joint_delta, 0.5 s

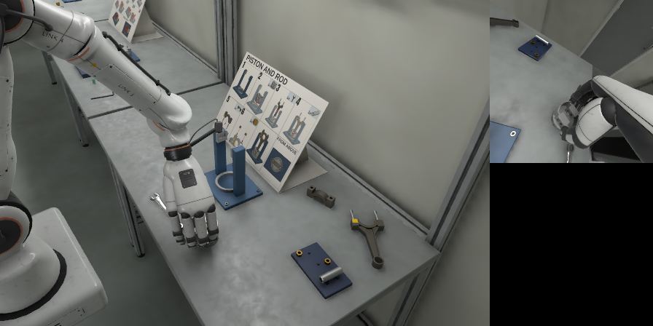R joints -9 15 128 -52 64 124, 459 -39 51, 6 10 -99, -29 -95 -12, 54, tips 21 32 176, 30 111 178, 6 102 177, -18 105 173, -39 108 155. Torso joints 530. Base. Camera 127 -633 778, 49 62 -62, 78 -62 0

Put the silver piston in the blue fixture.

R501485498503516482485t504528493i499474495m500495499r500497500l500497500 B500500500
